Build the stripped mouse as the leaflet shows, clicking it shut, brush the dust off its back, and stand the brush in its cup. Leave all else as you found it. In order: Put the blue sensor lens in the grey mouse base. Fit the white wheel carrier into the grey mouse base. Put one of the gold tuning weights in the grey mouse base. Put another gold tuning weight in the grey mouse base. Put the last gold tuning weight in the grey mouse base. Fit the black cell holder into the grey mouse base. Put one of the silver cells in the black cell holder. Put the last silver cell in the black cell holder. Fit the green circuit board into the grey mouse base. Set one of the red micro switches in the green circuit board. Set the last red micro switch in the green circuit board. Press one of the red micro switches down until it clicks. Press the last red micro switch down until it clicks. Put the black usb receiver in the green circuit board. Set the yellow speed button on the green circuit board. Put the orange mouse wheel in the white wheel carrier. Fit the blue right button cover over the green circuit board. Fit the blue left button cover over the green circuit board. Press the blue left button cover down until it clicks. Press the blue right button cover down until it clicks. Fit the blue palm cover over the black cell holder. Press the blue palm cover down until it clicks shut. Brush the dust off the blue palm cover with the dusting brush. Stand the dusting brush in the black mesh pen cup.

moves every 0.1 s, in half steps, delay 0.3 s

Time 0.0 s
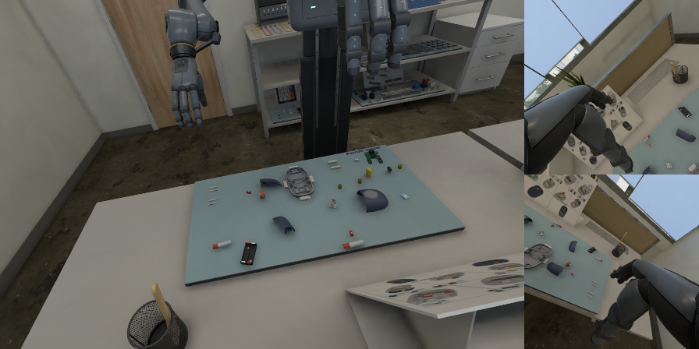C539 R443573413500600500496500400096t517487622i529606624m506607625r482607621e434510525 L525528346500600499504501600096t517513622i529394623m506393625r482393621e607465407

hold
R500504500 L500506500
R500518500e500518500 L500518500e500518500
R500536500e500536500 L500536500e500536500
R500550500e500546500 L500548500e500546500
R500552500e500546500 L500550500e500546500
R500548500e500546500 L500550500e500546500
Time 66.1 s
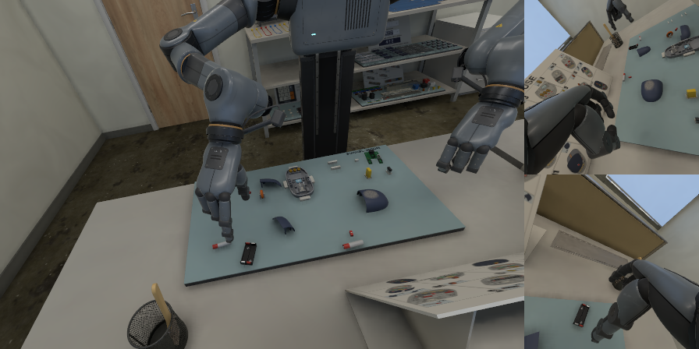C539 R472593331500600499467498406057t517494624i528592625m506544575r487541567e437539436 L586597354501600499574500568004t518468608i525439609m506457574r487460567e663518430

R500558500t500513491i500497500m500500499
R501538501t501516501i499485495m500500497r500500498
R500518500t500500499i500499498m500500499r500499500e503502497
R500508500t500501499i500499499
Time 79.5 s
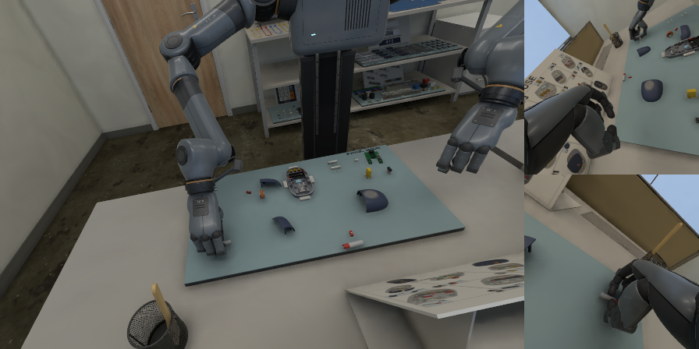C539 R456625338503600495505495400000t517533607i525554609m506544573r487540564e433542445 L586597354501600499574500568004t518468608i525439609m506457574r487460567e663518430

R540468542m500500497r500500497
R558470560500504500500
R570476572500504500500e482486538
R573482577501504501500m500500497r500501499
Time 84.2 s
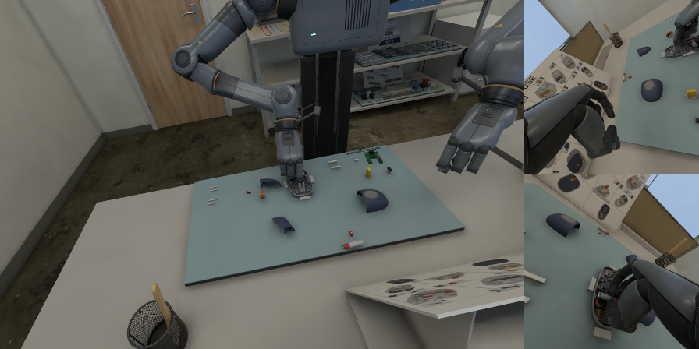C539 R505623391501600497493497400000t517533608i525554610m506544565r487541559e431554464 L586597354501600499574500568004t518468608i525439609m506457574r487460567e663518430

hold
hold
hold
hold
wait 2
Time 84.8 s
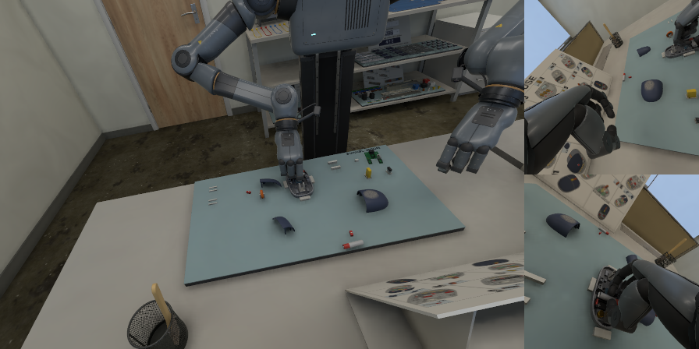C539 R505623391501600497493497400000t517533608i525554610m506544565r487541559e431554464 L586597354501600499574500568004t518468608i525439609m506457574r487460567e663518430

hold
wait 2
Ri500494496m500501500r500501499
hold
hold
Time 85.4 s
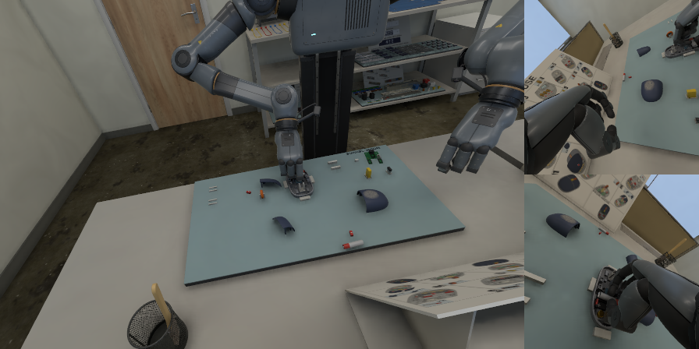C539 R505623391501600497493497400000t517533608i525554610m506544565r487541559e431554464 L586597354501600499574500568004t518468608i525439609m506457574r487460567e663518430

hold
hold
hold
hold
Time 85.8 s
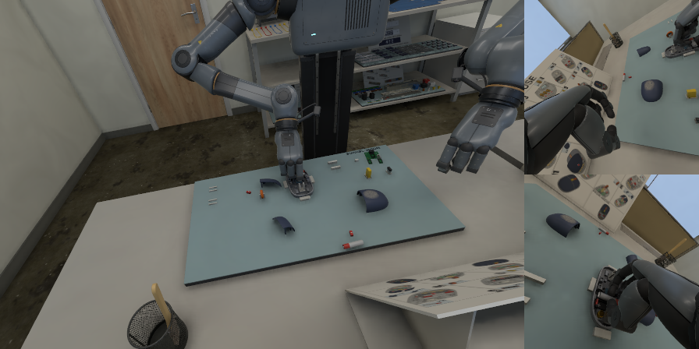C539 R505623391501600497493497400000t517533608i525554610m506545565r487542558e431554464 L586597354501600499574500568004t518468608i525439609m506457574r487460567e663518430

hold
hold
hold
hold
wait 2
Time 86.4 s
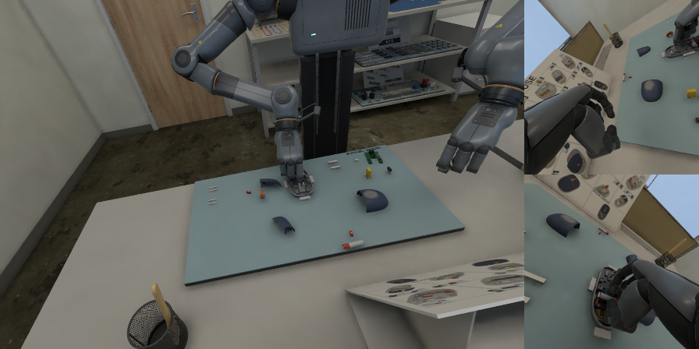C539 R505623391501600497493497400000t517533608i525554610m506545565r487542558e431554464 L586597354501600499574500568004t518468608i525439609m506457574r487460567e663518430

hold
hold
hold
hold
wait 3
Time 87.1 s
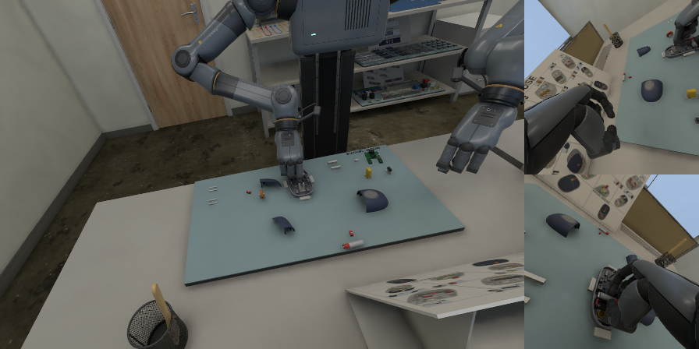C539 R505623391501600497493497400000t517533608i525554610m506545565r487542558e431554464 L586597354501600499574500568004t518468608i525439609m506457574r487460567e663518430

hold
hold
hold
hold
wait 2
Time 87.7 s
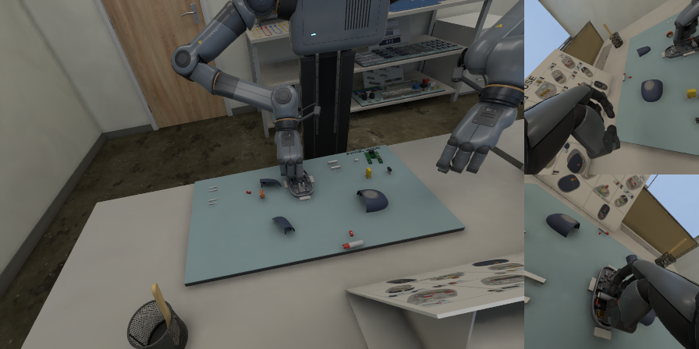C539 R505623391501600497493497400000t517533608i525554610m506545565r487542558e431554464 L586597354501600499574500568004t518468608i525439609m506457574r487460567e663518430

Rt500502499i500497498
Rt500501500i500499500
Rt500499500i500501500
Rt500498500i500502500
Rt500497500i500503500
Rt500496500i500504500
Rt500494500i500504500
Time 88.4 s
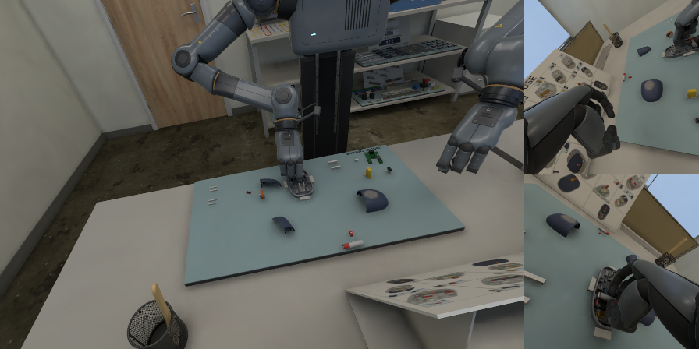C539 R505623391501600497493497400000t517533608i525554610m506545565r487542558e431554464 L586597354501600499574500568004t518468608i525439609m506457574r487460567e663518430

hold
Rt500495500
hold
R500490497
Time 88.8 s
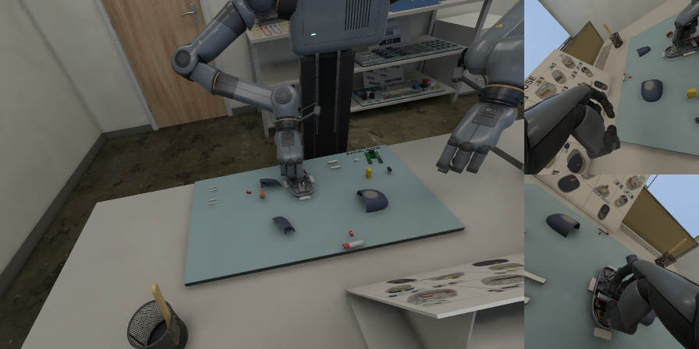C539 R505623391501600497493497400005t517530607i525558610m506545565r487542558e431554464 L586597354501600499574500568004t518468608i525439609m506457574r487460567e663518430

R504472490t500498501
R513458470499498499500t500501501i500503500m500499502r500499502
R522460440500496500500t500505500m500499505r500499505e514498449
R532470419500496500500t500506500m500499507r500498506e528508432
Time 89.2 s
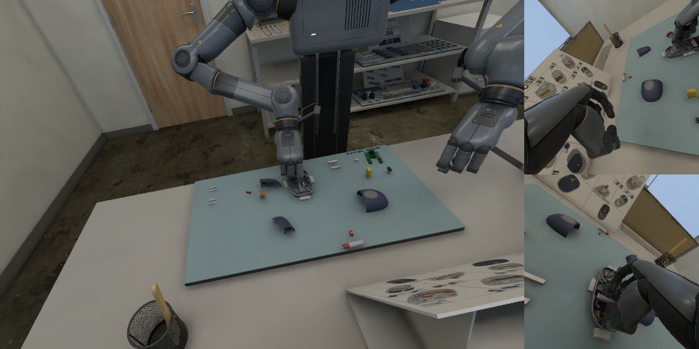C539 R505622391501600498493498400009t517526607i525559610m506545565r487542558e431554463 L586597354501600499574500568004t518468608i525439609m506457574r487460567e663518430

R536480409i500500499m500500506r500499506e538516430
R536488406500496500500m500500505r500499504e542516432
R536494406497496500500r500500503e546514433
R536498406497496500500m500500502e551512435
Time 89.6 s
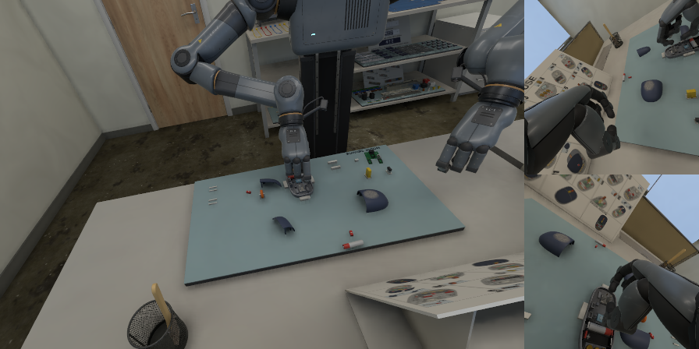C539 R510615379501600497495497400007t517529608i525562610m506543569r487541562e434554454 L586596354501600499574500568004t518468608i525439609m506457574r487460567e663518430

R536504406e555510439
R536510406499496499500e558506442
R535516408e560504444
R532522414497496500500
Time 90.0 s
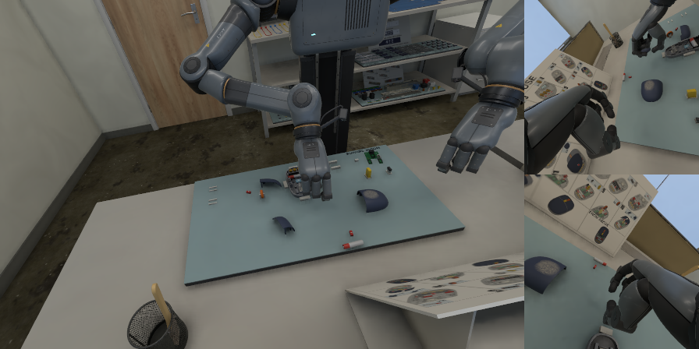C539 R518613359501600497498497400004t517531608i525561609m506543574r487540566e444557439 L586597354501600499574500568004t518468608i525439609m506457574r487460567e663518430

R529530422
R521534442499498499500
R513532467
R503526489
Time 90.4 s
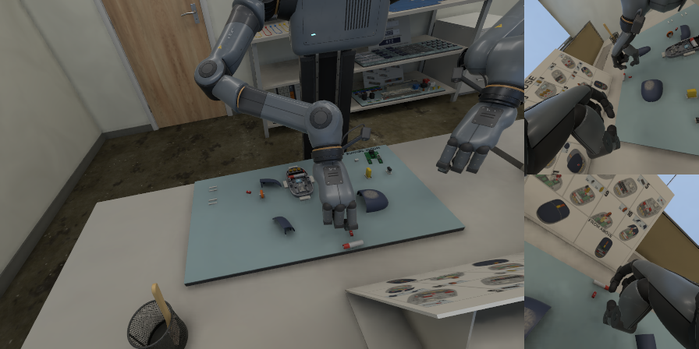C539 R526617340502600497501497400004t517531608i525561609m506544575r487540566e458558427 L586597354501600499574500568004t518468608i525439609m506457574r487460567e663518430

R499516499
R499508501
hold
R500502500
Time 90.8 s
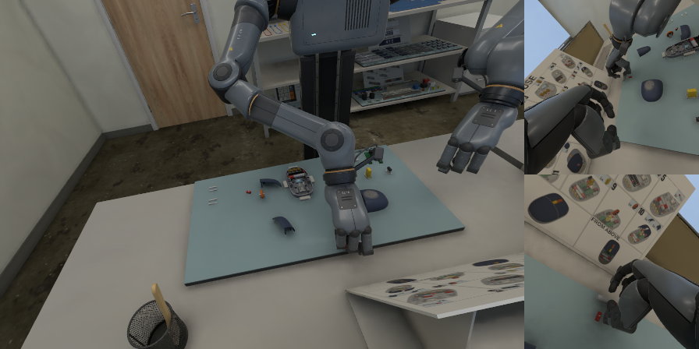C539 R529623331502600497502497400004t517531608i525561609m506544575r487540566e466560423 L586597354501600499574500568004t518468608i525439609m506457574r487460567e663518430

hold
hold
hold
R500504500t500497500i500503500
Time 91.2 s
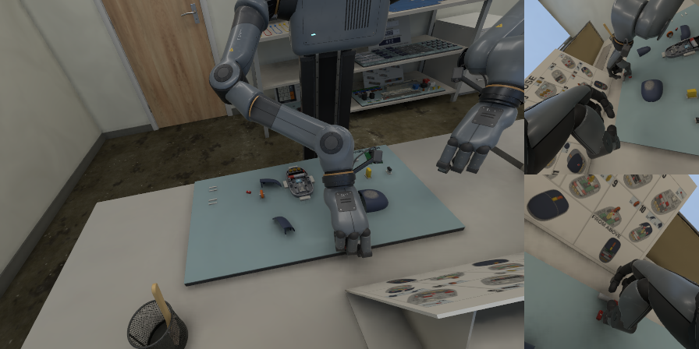C539 R529624331503600496502496400004t517531608i525561609m506544575r487540566e467560423 L586597354501600499574500568004t518468608i525439609m506457574r487460567e663518430

R500508500
R499508501
R499504501
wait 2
Rt500505500i499495500
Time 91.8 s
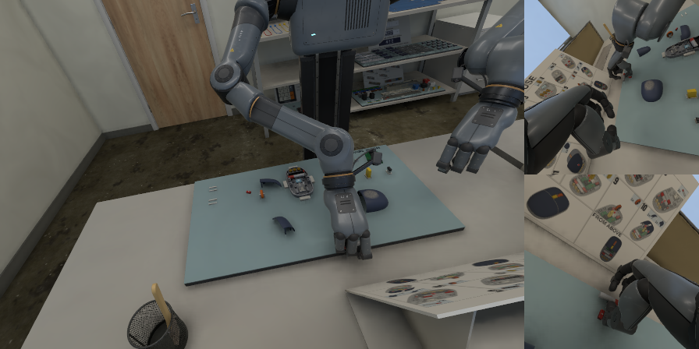C539 R529626331503600496501496400008t517529608i526564609m506544575r487540566e467561424 L586597354501600499574500568004t518468608i525439609m506457574r487460567e663518430

hold
Rt500505500
Ri499495500
Ri499495500
Rt500502500i499495500
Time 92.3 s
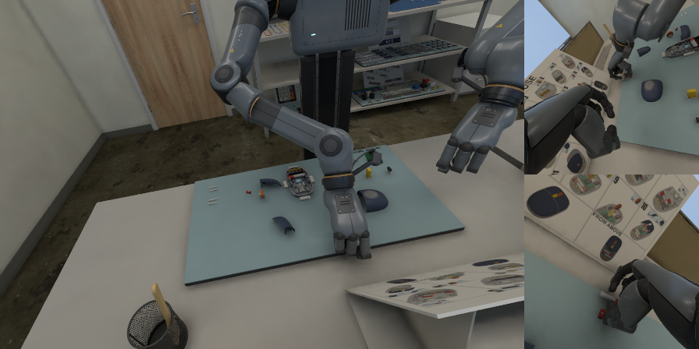C539 R529626331503600496501496400004t517532608i525561609m506544575r487540566e467561424 L586597354501600499574500568004t518468608i525439609m506457574r487460567e663518430

Rt500503500i499495500
R500500500t500500499i500499499
Rt501502498i500497498m500500499r500500499
Rt501503498i500497497m500500497r500500497
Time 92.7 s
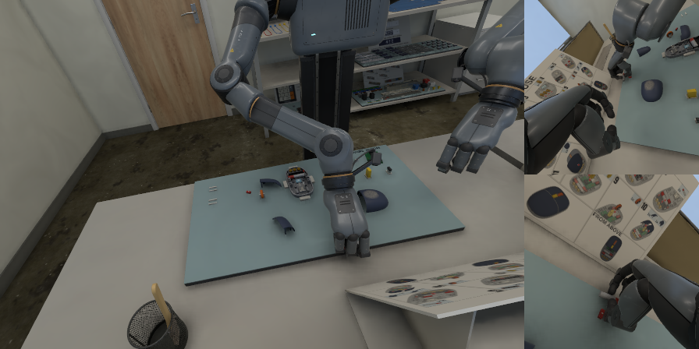C539 R529626331503600496501496400000t517534608i525556609m506544575r487540566e467561424 L586597354501600499574500568004t518468608i525439609m506457574r487460567e663518430

R500498500t501504498i500496498
R500492500m500500497r500500497
R500484503500498500500m500500497r500500497
R499480507500492500500m500500497
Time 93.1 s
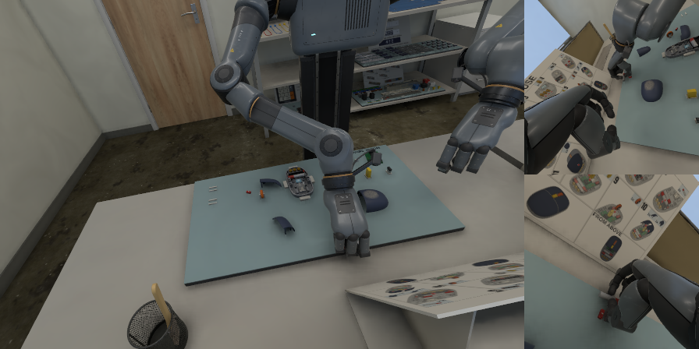C539 R529626331503600496501496400000t517534607i525555609m506544574r487540565e467561424 L586597354501600499574500568004t518468608i525439609m506457574r487460567e663518430

R494480514500482500500m500500497r500500497
R490480524500468500500e453474510
R489482534500456500500m500500497r500501498e445466513
R487484535500452500500e445462513
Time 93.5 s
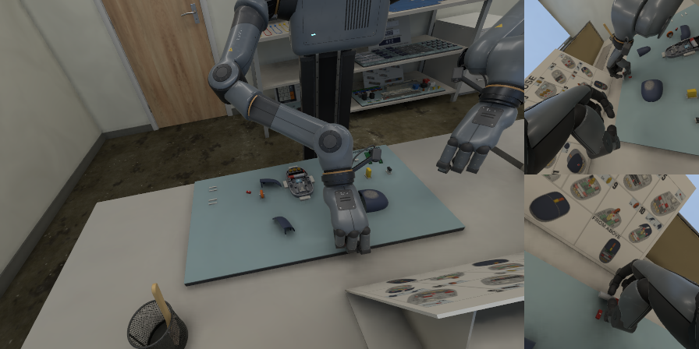C539 R529623332503600496504496400000t517534607i525555609m506544570r487540562e465560424 L586597354501600499574500568004t518468608i525439609m506457574r487460567e663518430

R487490535500452500500
R489492534501456499500m500501499r500501499
R490492533501458499500
R490492530501458499500
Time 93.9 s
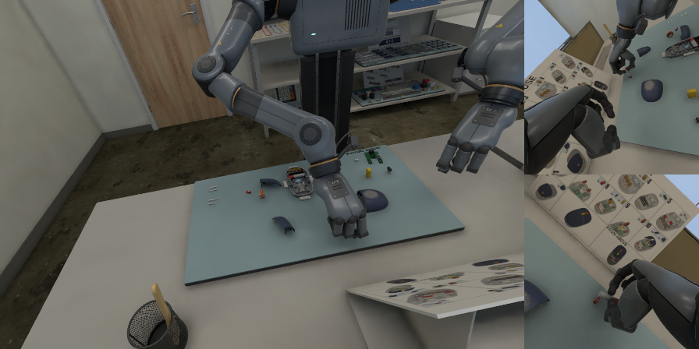C539 R527619338504600496532495405000t517534607i525555609m506544566r487541559e455554426 L586597354501600499574500568004t518468608i525439609m506457574r487460567e663518430

R489494531501458501500
R490494530501458501500
R490496530501460499500
R487494530501460499500
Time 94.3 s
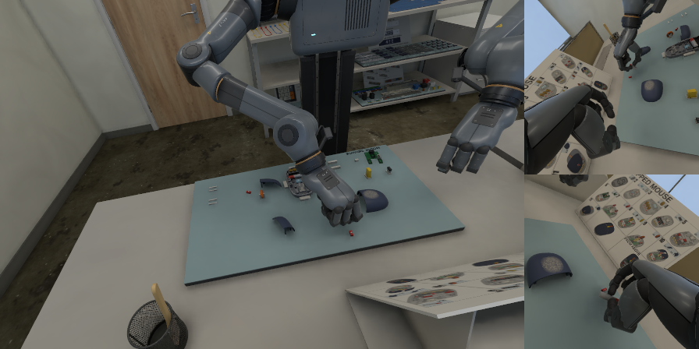C539 R525617345505600497560494420000t517534607i525555609m506545565r487542558e447545428 L586597354501600499574500568004t518468608i525439609m506457574r487460567e663518430

R487496533501456501500
R489496537501450501500
R489496540503446500500
R489494542501442499500
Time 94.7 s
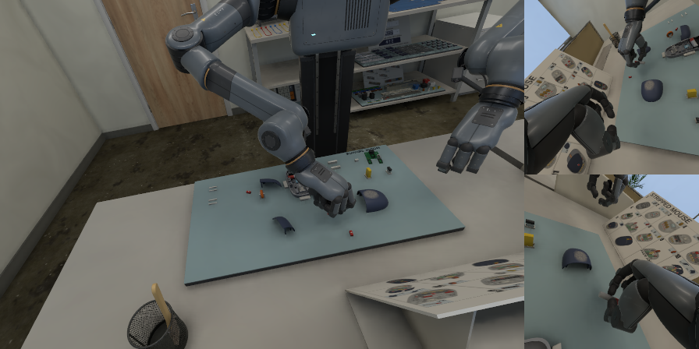C539 R522616351506600498581494442000t517534607i525555609m506545565r487542558e444536427 L586597354501600499574500568004t518468608i525439609m506457574r487460567e663518430

R488494544501438499500
R486494545501438499500
R486496545503438500500
R485498544501438501500e513502487
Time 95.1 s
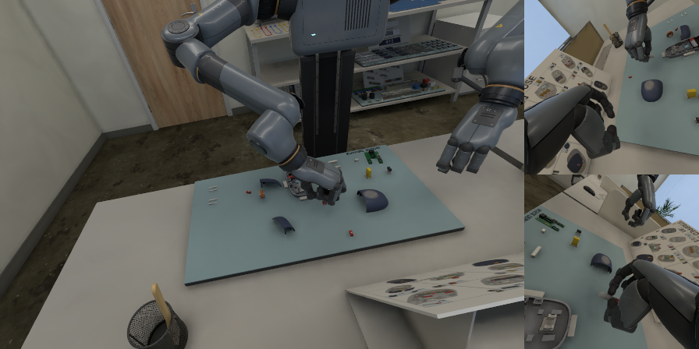C539 R520615359506600500597494477000t517534607i525555609m506545565r487542558e443534427 L586597354501600499574500568004t518468608i525439609m506457574r487460567e663518430

R485500544501438501500
R485498544501438501500
R485500544501438501500
R485500544501438501500
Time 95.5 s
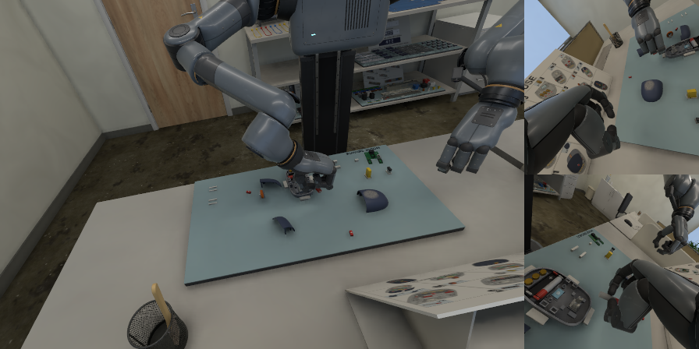C539 R517614369506600502597493522000t517534607i525555609m506545565r487542558e444535427 L586597354501600499574500568004t518468608i525439609m506457574r487460567e663518430

R485502544501438501500
R485502544501440501500e513496487
R485504544501440501500e511494489
R485506544501440501500t501503499i500495497e510498490
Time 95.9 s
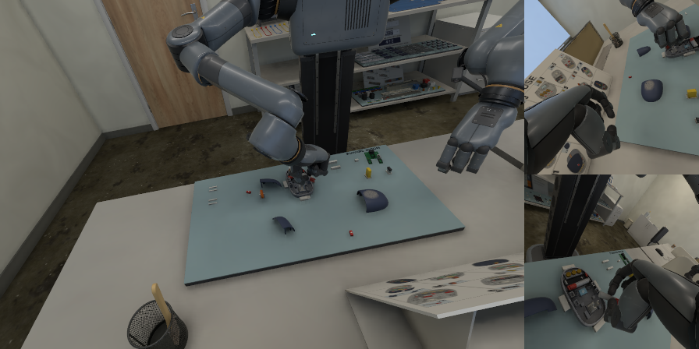C539 R513614378505600504578494562000t517534607i525555609m506545565r487542558e446536425 L586597354501600499574500568004t518468608i525439609m506457574r487460567e663518430

R486508543500440500500e510500490
R488512541499442501500
R489516534500452503500
R493520524501468501500
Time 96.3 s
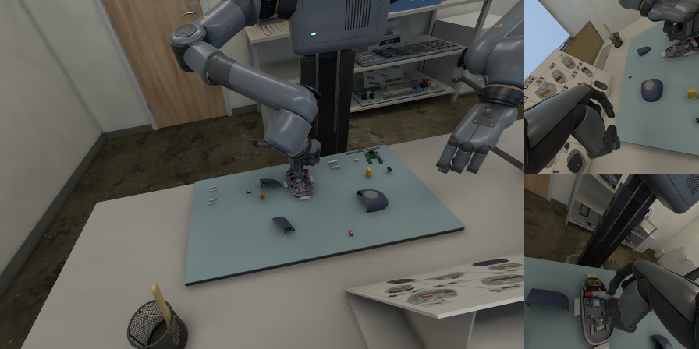C539 R510615388503600505543494590000t517534607i525555609m506545565r487542558e448536423 L586597354501600499574500568004t518468608i525439609m506457574r487460567e663518430

R496520513500482500500
R497516506
R500510503
hold
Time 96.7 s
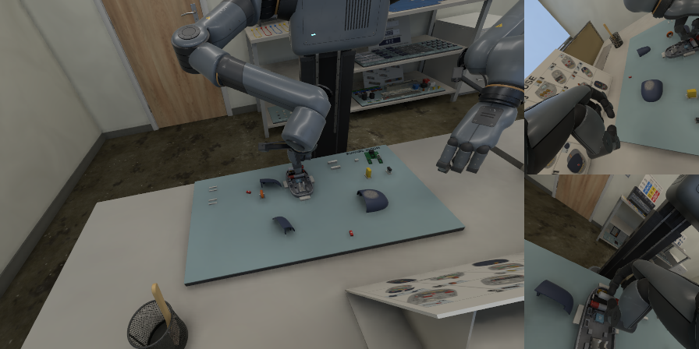C539 R508618395501600505510494599000t517534608i525555609m506545565r487542558e450537422 L586596354501600499574500568004t518468608i525439609m506457574r487460567e663518430

hold
hold
R499500499501502490500
R499500499503502483500
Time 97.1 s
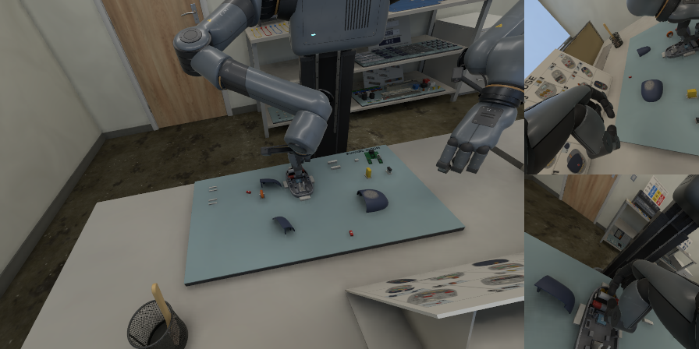C539 R508621396501600505506495600000t517534608i525555609m506545565r487542558e450538422 L586597354501600499574500568004t518468608i525439609m506457574r487460567e663518430

R497504500501502487500
R500504500500500494500
R499504499
hold
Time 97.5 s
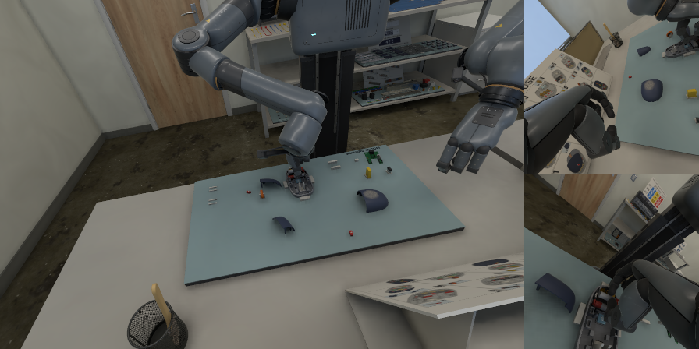C539 R508621396508599506507493600000t517534608i525555609m506545565r487542558e449538423 L586597354501600499574500568004t518468608i525439609m506457574r487460567e663518430

R497502500500500503500
R499502501499500507500
R501502501497500511500
R503502500499500513500
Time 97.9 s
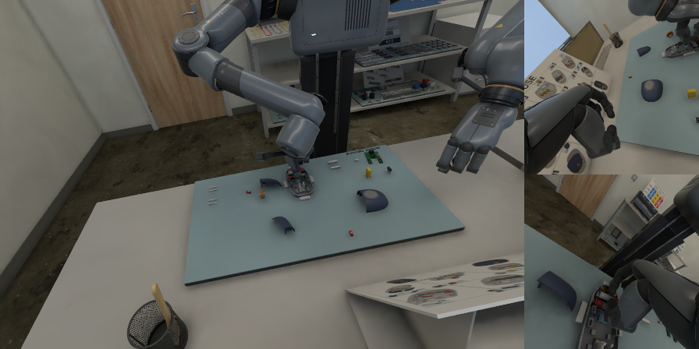C539 R508622396509599506507493600000t517534608i525555609m506545565r487542558e448539423 L586597354501600499574500568004t518468608i525439609m506457574r487460567e663518430

R503502500499500510500
hold
hold
hold
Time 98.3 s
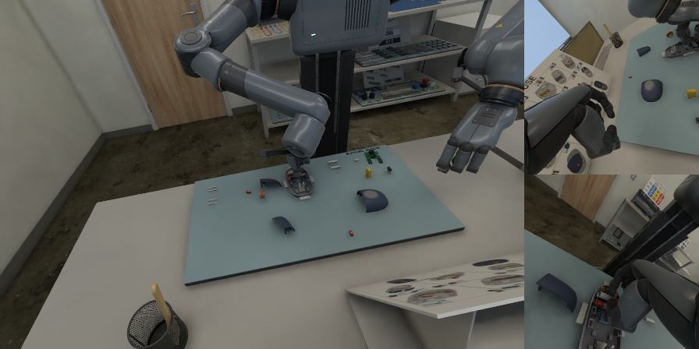C539 R507622396502600505507495600000t517534608i525555609m506545565r487542558e450539422 L586597354501600499574500568004t518468608i525439609m506457574r487460567e663518430

hold
hold
hold
hold
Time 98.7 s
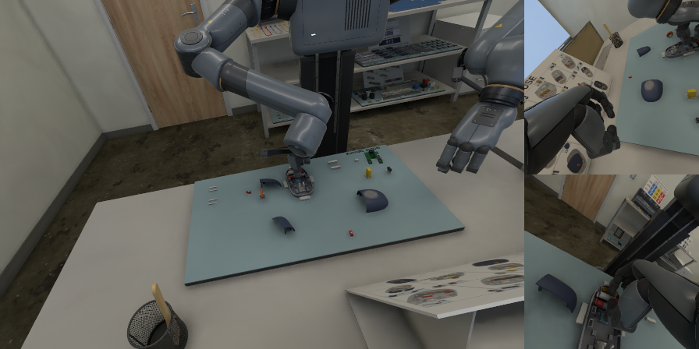C539 R507622396500600505507495600000t517534608i525555609m506545565r487542558e450539422 L586597354501600499574500568004t518468608i525439609m506457574r487460567e663518430

hold
hold
hold
hold
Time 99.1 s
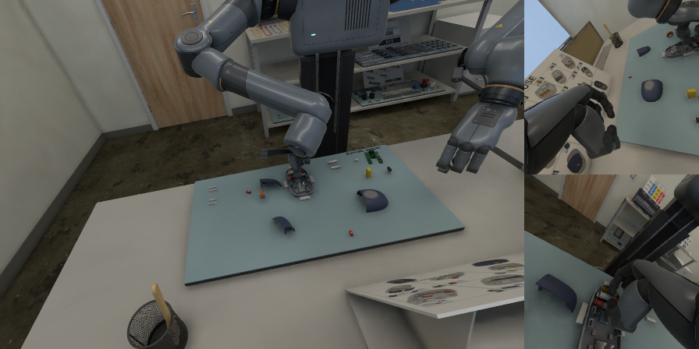C539 R507622396501600505507495600000t517534608i525555609m506545565r487542558e450539422 L586597354501600499574500568004t518468608i525439609m506457574r487460567e663518430

hold
hold
hold
hold
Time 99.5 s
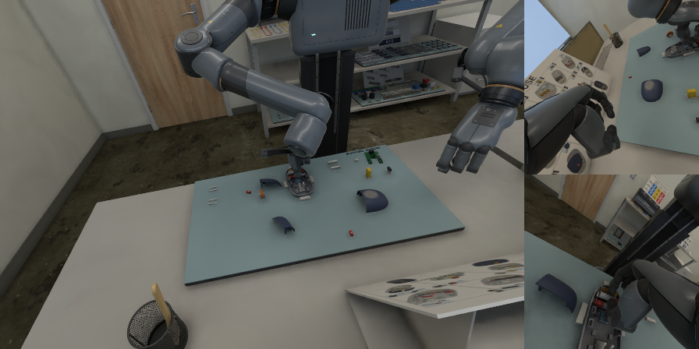C539 R507622396501600505507495600000t517534608i525555609m506545565r487542558e450539422 L586597354501600499574500568004t518468608i525439609m506457574r487460567e663518430

hold
hold
hold
hold
